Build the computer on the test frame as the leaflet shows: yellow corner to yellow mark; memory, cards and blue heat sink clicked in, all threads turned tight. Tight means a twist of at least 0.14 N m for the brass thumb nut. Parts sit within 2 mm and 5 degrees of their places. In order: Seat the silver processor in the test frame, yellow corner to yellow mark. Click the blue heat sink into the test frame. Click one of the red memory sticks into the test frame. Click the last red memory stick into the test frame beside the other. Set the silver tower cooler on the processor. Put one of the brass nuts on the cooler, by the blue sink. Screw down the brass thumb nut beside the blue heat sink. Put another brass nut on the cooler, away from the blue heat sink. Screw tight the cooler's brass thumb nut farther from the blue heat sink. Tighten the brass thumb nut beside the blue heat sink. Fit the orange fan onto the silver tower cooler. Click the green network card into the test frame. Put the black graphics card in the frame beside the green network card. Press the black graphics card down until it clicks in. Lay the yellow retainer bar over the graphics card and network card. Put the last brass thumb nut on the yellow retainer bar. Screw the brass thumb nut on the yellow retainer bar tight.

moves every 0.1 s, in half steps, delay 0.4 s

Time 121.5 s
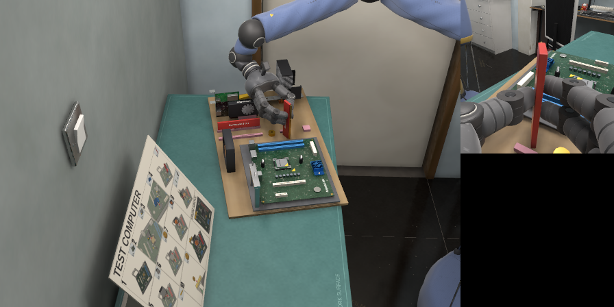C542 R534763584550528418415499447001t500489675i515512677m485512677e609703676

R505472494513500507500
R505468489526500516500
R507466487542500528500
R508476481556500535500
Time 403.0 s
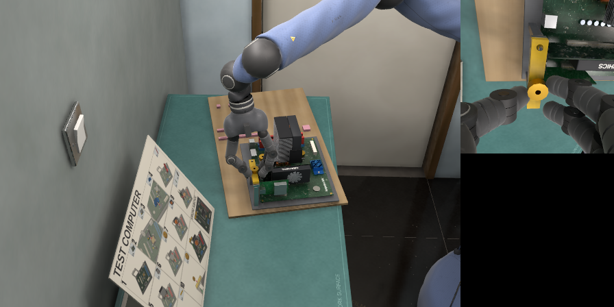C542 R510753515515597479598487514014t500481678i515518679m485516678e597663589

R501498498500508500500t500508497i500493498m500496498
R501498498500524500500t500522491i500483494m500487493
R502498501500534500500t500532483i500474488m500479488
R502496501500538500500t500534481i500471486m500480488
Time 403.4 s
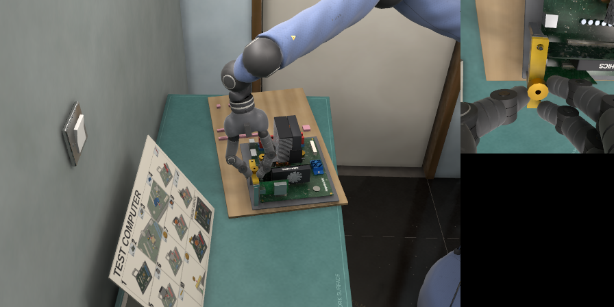C542 R510754515515597479598488514011t500481677i515519679m485509679e597663589

R503496502500538500500t500533481i500470485m500486492
R506496502500538500500m500490494e495512538
R506496502500540500500e499500532
R506496502500540500500m500491495
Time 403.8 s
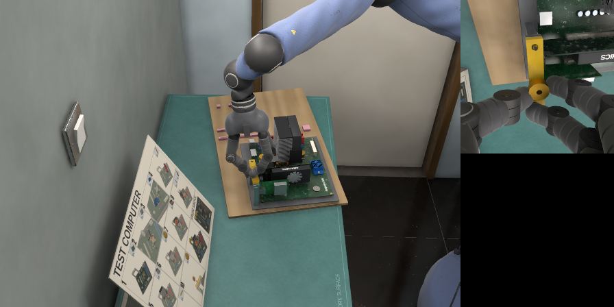C542 R509754515511597476599488497000t500485676i515518678m485496671e596665595

R506496502500540500500
R506496502500540500500
R508496503500532500500
hold
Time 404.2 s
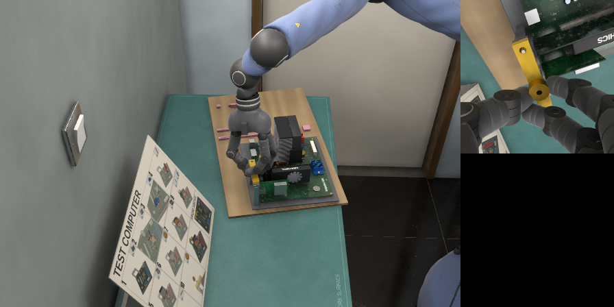C542 R509754515504597474593488467000t500485676i515518678m485494671e596666606

hold
R507496500501502498500
hold
hold
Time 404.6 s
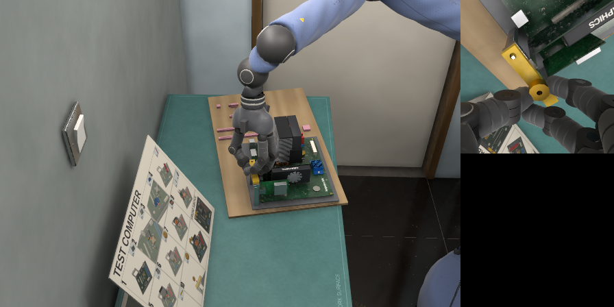C542 R508754515498596473585488449000t500485676i515518678m485494671e595669611

R503498500500500500500
hold
hold
hold
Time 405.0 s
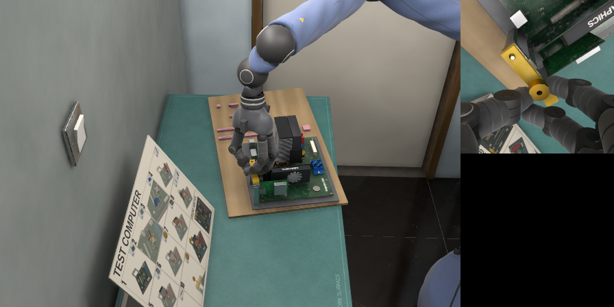C542 R508754515498596474585487448000t500485676i515518678m485494671e595669611

R501498498500500500500
hold
Rt500531483i500468485
Rt500530483m500492495
Rt500528484i500469486
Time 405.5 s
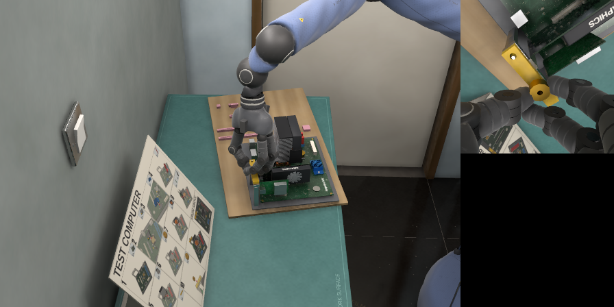C542 R508754515499596473585487449000t500486676i515518678m485494671e595669610

Rt500514494i500484495m500497498
Rt500498500i500500501m500501500
Rt500497500i500501500m500503500
Rt500496500i500503500m500504500
Rt500496500i500503499m500506501
Rt500492500i500506499m500516503
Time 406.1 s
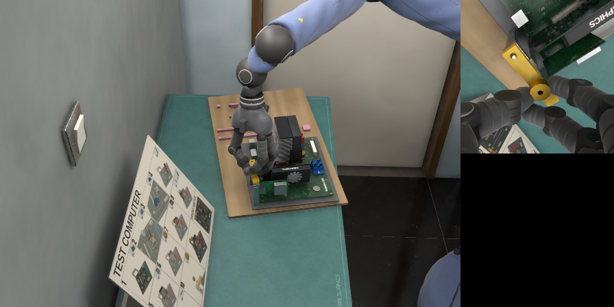C542 R508754516499596473585487449000t500485676i515519679m485495671e595669610

Rt500494500m500520505
Rt500497500i500502499m500518505
Ri500497500m500512504
Ri500496500m500507502
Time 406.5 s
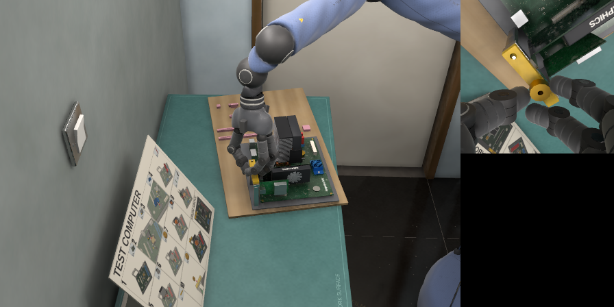C542 R508754515499596473585487449008t500480676i515523679m485500671e595669610

R506496499m500504501
R507496500502502501500m500502501
R507496500
R506496499
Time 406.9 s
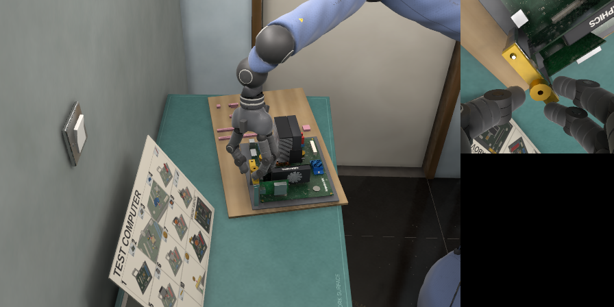C542 R508754515499596473585487449024t500476676i515525678m485519677e595669610

hold
hold
R501494498t500499500i500502500m500501500
R504476498t500490500i500510500m500510500
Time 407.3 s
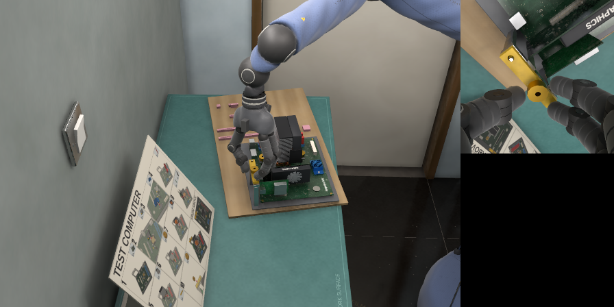C542 R509753516498596474585488448024t500476676i515522678m485522678e595669611

R507452500t500482500i500518500m500518500
R516426502e526446484
R528410505e535432489
R541404508t500497500e536438504
R548416512501502498500e538442512
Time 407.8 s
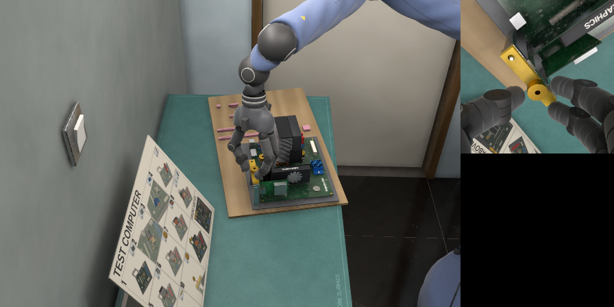C542 R509752516498596474585488448028t500474676i515525678m485524678e596668611

R545430513e541442512
R540442509e533456512
R531460505e519478508
R519474504e509490504
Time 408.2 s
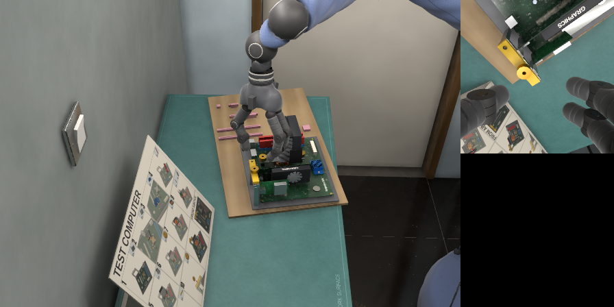C542 R516732518498596474584488448059t500458676i515540678m485540678e605651613

R512488501
hold
R502496497
hold
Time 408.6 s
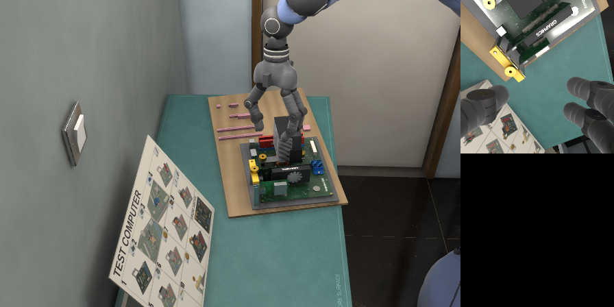C542 R523722520498597474584488447060t500458676i515540678m485540678e611644615

hold
hold
hold
hold
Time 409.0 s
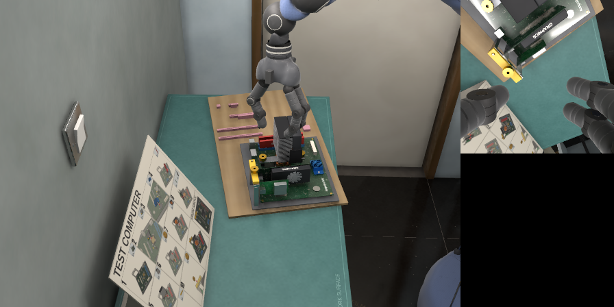C542 R524721520498597474584487447060t500458676i515540678m485540678e611644615

hold
hold
hold
hold
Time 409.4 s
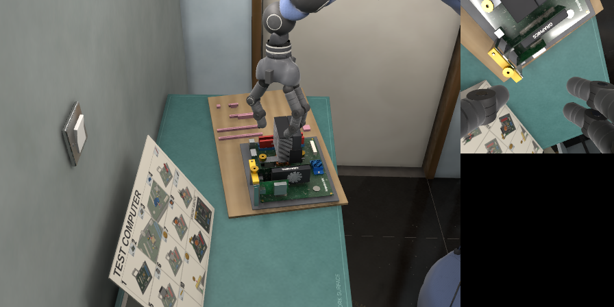C542 R524721520498597474584487447060t500458676i515540678m485540678e611643615

hold
hold
hold
hold
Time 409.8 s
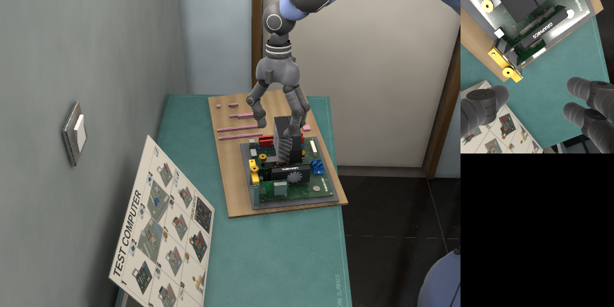C542 R524721520498597474584487447060t500458676i515540678m485540678e611643615

done
